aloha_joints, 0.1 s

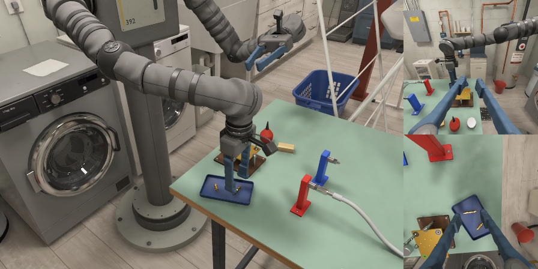R joints 74 5 -75 36 -141 102 -17, 694 -98 52, -1 1 -100, 26 -96 -1, 48. L joints 17 26 3 108 -110 97 -93, 508 149 250, 21 -96 -19, -97 -17 -20, 25. Camera 1124 -531 639, -65 49 -58, 62 78 -4
[0.297, 0.461, 0.051, 1.890, -1.917, 1.695, -1.625, 0.20, 1.292, 0.085, -1.317, 0.636, -2.466, 1.788, -0.294, 0.39]

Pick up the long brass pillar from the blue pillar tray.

[0.304, 0.457, 0.042, 1.880, -1.917, 1.694, -1.623, 0.20, 1.282, 0.053, -1.316, 0.581, -2.467, 1.756, -0.299, 0.39]
